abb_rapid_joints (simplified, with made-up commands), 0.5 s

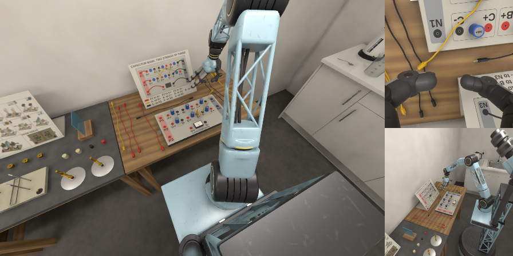R joints 28 32 3 98 3 50 -110, 689 -273 152, 4 6 -100, 13 99 7, 32, tips 0 -29 158, 30 124 158, 0 26 160, -30 125 157. Torso joints 510. Base. Camera 4 172 789, 51 -24 -83, -43 -90 0
MoveAbsJ [27.6,32.1,3.3,97.7,3.2,50.0,-109.5], v10, fine, tool0;
g_MoveTo 31.9;
Set_thumb [0.0,-28.9,158.0];
Set_index [30.3,123.6,158.1];
Set_middle [0.0,26.3,160.0];
Set_ring [-30.3,125.0,156.7];
Set_torso [509.6];
Set_base [0.0,0.0,0.0];

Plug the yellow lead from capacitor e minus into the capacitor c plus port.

MoveAbsJ [31.4,31.3,3.7,102.3,7.7,36.7,-109.2], v100, fine, tool0;
g_MoveTo 31.8;
Set_thumb [0.0,-29.5,158.0];
Set_index [30.3,125.9,155.8];
Set_middle [0.0,27.1,160.0];
Set_ring [-30.3,124.9,156.7];
Set_base [0.1,0.0,0.0];
